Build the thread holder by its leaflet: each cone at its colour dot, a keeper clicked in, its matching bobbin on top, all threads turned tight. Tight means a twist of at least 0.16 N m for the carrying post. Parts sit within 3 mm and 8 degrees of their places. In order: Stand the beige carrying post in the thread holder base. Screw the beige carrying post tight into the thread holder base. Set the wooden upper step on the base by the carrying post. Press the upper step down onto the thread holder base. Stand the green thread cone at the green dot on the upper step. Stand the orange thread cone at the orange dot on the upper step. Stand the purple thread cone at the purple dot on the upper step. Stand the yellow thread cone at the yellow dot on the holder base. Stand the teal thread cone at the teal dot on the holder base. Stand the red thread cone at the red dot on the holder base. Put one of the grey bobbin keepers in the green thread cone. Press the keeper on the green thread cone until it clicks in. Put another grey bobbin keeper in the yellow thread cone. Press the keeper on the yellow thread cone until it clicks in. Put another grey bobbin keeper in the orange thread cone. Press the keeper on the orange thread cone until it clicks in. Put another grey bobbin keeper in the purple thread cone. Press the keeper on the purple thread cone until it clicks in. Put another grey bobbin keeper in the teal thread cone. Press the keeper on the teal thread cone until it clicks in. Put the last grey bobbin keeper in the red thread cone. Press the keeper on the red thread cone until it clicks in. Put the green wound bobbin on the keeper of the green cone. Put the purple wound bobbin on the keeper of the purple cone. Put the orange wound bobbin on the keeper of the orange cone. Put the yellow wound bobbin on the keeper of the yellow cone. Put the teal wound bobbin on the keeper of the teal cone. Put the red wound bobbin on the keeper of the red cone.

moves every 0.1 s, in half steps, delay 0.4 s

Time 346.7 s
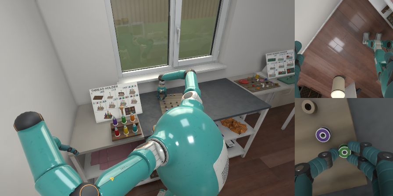C534 R521713565498600500402498518012t500484646i512514647m488512647e573628518 L399630333500600500560500580126t500575645i512426647m488426647e450594285

R499478498m500494498
R491456491501498502500
R472438470501494502500
R455428447500488500500
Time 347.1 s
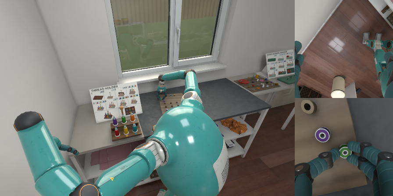C534 R521713565498600500402498518010t500486645i512514646m488512646e573628518 L399630333500600500560500580126t500575645i512426647m488426647e450594285

R442428432500482500500
R433432425500480500500e488472500
R430438420499478498500
R428440419499476498500
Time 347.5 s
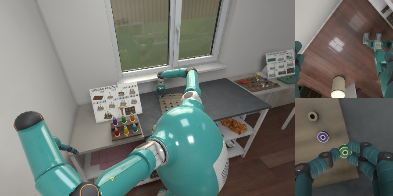C534 R518705562497600500401497516010t500486645i512514646m488512646e575624517 L399630334500600500560500580126t500575645i512426647m488426647e450594285

R428444416500472500500
R427444417498470501500
R427446417498470501500
R426446415500470500500e437484503
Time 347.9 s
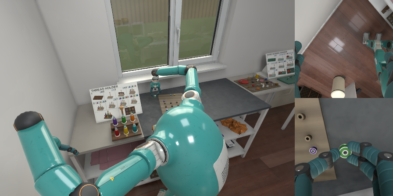C534 R502688544498600500400498499010t500486645i512514646m488512646e573618517 L399630333500600500560500580126t500575645i512426647m488426647e450594284

R426448415500470500500e431482499
R426448415498468501500e427486497
R426450415498468501500e423486493
R426454415500468500500e417482487
